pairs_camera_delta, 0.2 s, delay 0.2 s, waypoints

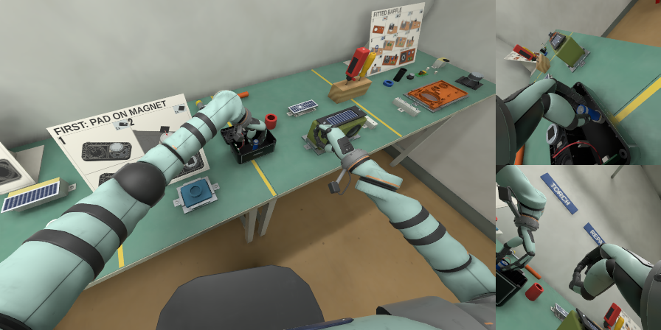R 196 -86 536, -37 -27 89, -25 -89 -38, 0, tips 14 33 90, 16 43 91, 5 37 57. L 30 -83 657, -3 58 82, -90 35 -27, 11, tips 13 -25 104, 20 -48 106, 5 -49 106. Base. Head -8 47. Camera 553, 2 -58 -81

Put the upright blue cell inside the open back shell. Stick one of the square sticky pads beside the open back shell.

R: position x=+0 y=+0 z=+0 thumb thumb_x=+0 thumb_y=+2 thumb_z=-1 index index_x=+0 index_y=-1 index_z=-1 middle middle_x=+0 middle_y=+0 middle_z=+0 | L: position x=-1 y=+5 z=+8 grip=-11 thumb thumb_x=+2 thumb_y=-6 thumb_z=-1 index index_x=-2 index_y=+6 index_z=-2 middle middle_x=+0 middle_y=+2 middle_z=-1 | base forward=+0 left=-1 turn_left=+0.0
